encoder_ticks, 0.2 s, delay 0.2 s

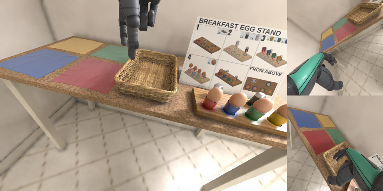R joints 147 40 -85 111 90 -98 74, 504 -85 1022, -1 0 -100, 100 -8 -1, 58, tips 15 10 124, 24 83 125, 6 83 125, -10 40 66, -22 39 59. L joints 137 104 -69 124 110 -93 7, 392 367 989, 1 -1 -100, -94 34 -1, 62, tips 15 -8 124, 24 -85 126, 6 -85 125, -10 -41 66, -22 -39 59. Torso joints 81. Base. Head -18 20. Camera 251 -30 1105, 71 -29 -65, -29 -95 11
3724,2508,1086,3311,3075,936,2891,58,15,10,124,24,83,125,6,83,125,-10,40,66,-22,39,59,3602,3229,1263,3463,3294,995,2124,62,15,-8,124,24,-85,126,6,-85,125,-10,-41,66,-22,-39,59,81,0,0,2048,1843,2277

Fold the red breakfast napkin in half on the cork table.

3724,2508,1086,3311,3075,936,2890,58,15,10,124,24,82,125,6,83,125,-10,40,66,-21,39,59,3602,3228,1263,3463,3294,995,2125,62,15,-8,124,24,-85,125,6,-85,125,-10,-41,66,-21,-39,59,81,37,101,1960,1843,2276
